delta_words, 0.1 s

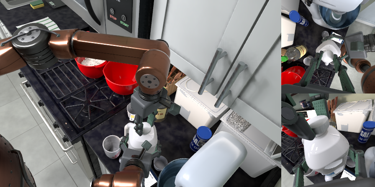R 50 742 365, 17 58 80, 98 1 -21, 108. L 52 618 360, 0 100 0, -73 0 -68, 42. Camera 930, 5 77 63, 100 -6 0

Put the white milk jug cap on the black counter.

R up 3 near 1 tipaway 0 close 6 L left 2 up 11 away 1 close 13
